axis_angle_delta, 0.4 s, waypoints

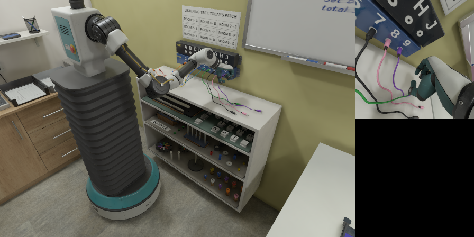R 512 -526 968, 8 -28 -96, 94 -31 17, 9, tips 18 30 106, 18 64 108, 6 44 74, -10 40 66, -21 39 59. Base. Camera -526 -1111 1549, 59 56 -58, 67 -74 -3

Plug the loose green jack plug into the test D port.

position: -1.0 -6.0 -4.2; rotation: -0.43 0.18 0.89 27.9; gripper: 0.9; thumb: 0.0 0.1 0.0; index: 0.1 0.0 0.0; middle: 0.0 0.0 0.0; ring: 0.0 0.0 0.0; little: 0.0 0.0 0.0
base: 0.0 0.0 0.0
